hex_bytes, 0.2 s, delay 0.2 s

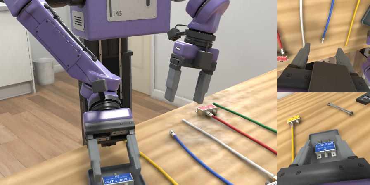R -41 324 501, 22 50 -84, -97 0 -25, 61. L 106 257 703, -21 97 -8, -89 -22 -39, 70. Camera 362, 0 33 94, 100 1 0

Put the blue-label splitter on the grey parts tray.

89380A6A6800800800000800800800800800800412
